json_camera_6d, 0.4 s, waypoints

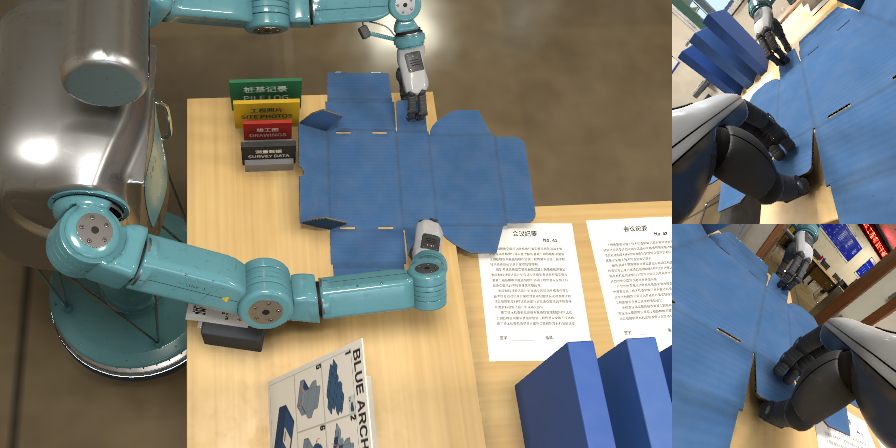R 168 46 1565, -1 21 98, 25 -95 21, 31, tips 14 22 124, 21 68 125, 4 68 125. L 157 -250 1697, 1 58 82, -31 -77 55, 31, tips 14 -22 125, 21 -69 126, 4 -68 125. Base. Camera 1453, 6 -41 -91
{"right": {"position": [0.168, 0.046, 1.565], "rotation": [-0.968, -0.245, 0.047, 0.250, -0.945, 0.209], "gripper": 0.031, "thumb": [0.014, 0.022, 0.124], "index": [0.021, 0.068, 0.125], "middle": [0.004, 0.068, 0.125]}, "left": {"position": [0.157, -0.250, 1.697], "rotation": [-0.951, 0.257, -0.173, -0.309, -0.774, 0.552], "gripper": 0.031, "thumb": [0.014, -0.022, 0.125], "index": [0.021, -0.069, 0.126], "middle": [0.004, -0.068, 0.125]}, "base": [0.000, 0.000, 0.000]}

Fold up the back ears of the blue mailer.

{"right": {"position": [0.168, 0.020, 1.555], "rotation": [-0.969, -0.243, 0.048, 0.248, -0.958, 0.146], "gripper": 0.016, "thumb": [0.016, 0.036, 0.121], "index": [0.021, 0.062, 0.123], "middle": [0.005, 0.064, 0.124]}, "left": {"position": [0.159, -0.240, 1.670], "rotation": [-0.951, 0.255, -0.177, -0.309, -0.734, 0.605], "gripper": 0.027, "thumb": [0.015, -0.027, 0.124], "index": [0.021, -0.068, 0.126], "middle": [0.004, -0.069, 0.125]}, "base": [0.000, 0.000, 0.000]}
